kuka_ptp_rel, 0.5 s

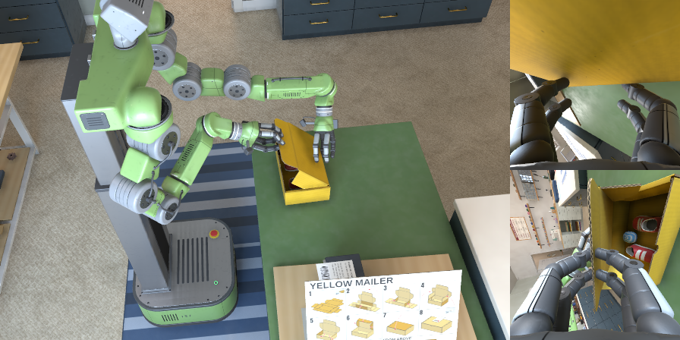R joints -53 -49 61 102 -25 -84 -106, 450 -3 1016, 90 2 -43, -43 0 -90, 0, tips 19 -8 147, 18 6 147, -18 7 145, -18 -7 147. L joints -4 25 48 16 75 -110 -74, 614 3 900, -5 -64 -77, 38 70 -61, 77, tips 18 47 146, 18 -46 146, -18 -46 147, -18 46 147. Torso joints 708. Base. Camera 335 -1205 2350, 1 63 -78, 100 -8 -5

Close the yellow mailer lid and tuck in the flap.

R: PTP_REL {A1 -4.86, A2 6.75, A3 -19.71, A4 -6.85, A5 -41.44, A6 13.58, A7 30.15}
R: SET_index({index_x 0.0, index_y 1.6, index_z 0.2})
R: SET_middle({middle_x 0.0, middle_y 2.3, middle_z 1.6})
L: PTP_REL {A1 0.05, A2 0.26, A3 -0.25, A4 -0.10, A5 0.03, A6 -0.02, A7 -0.05}
L: GRIP(66.4)
L: SET_thumb({thumb_x 0.5, thumb_y -0.8, thumb_z 1.0})
